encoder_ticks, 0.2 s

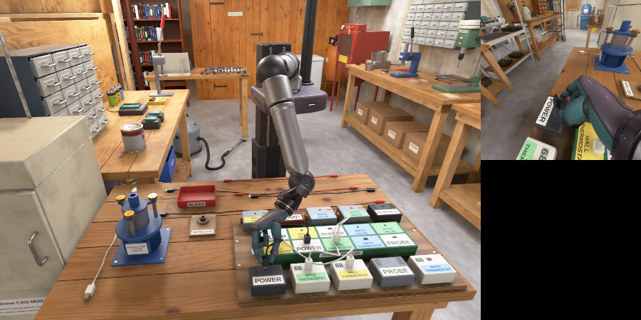R joints 29 84 23 66 59 -50 4, 695 -293 93, 62 -15 -77, -18 -98 5, 4, tips 15 34 124, 15 62 125, 7 45 63, -10 43 56, -22 42 51. Torso joints 904. Base. Camera 1221 -490 670, -87 21 -45, 25 97 -1
2383,3005,2309,2799,2714,1483,2094,4,15,34,124,15,62,125,7,45,63,-10,43,56,-22,42,51,904,0,0,2048

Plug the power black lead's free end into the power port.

2370,3023,2321,2761,2772,1458,2050,0,16,49,119,17,49,121,7,45,64,-10,43,56,-21,41,51,904,0,0,2048
